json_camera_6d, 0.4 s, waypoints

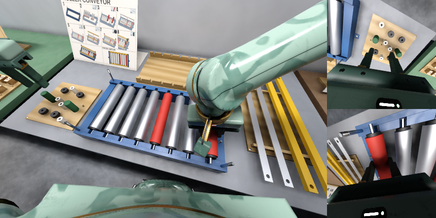R 145 72 335, 30 54 79, -93 -2 36, 37. L -408 -82 347, 0 54 84, -100 -5 3, 43. Base. Head 3 57. Camera 402, 0 -54 -84
{"right": {"position": [0.145, 0.072, 0.335], "rotation": [-0.212, 0.841, -0.497, -0.931, -0.020, 0.364], "gripper": 0.037}, "left": {"position": [-0.408, -0.082, 0.347], "rotation": [-0.060, 0.842, -0.536, -0.998, -0.050, 0.034], "gripper": 0.043}, "base": [0.000, 0.000, 0.000], "head": [0.052, 0.999]}

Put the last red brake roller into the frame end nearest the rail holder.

{"right": {"position": [0.144, 0.072, 0.343], "rotation": [-0.208, 0.838, -0.505, -0.893, 0.048, 0.448], "gripper": 0.027}, "left": {"position": [-0.409, -0.082, 0.347], "rotation": [-0.060, 0.842, -0.536, -0.998, -0.049, 0.035], "gripper": 0.043}, "base": [0.000, 0.000, 0.000], "head": [0.052, 0.999]}
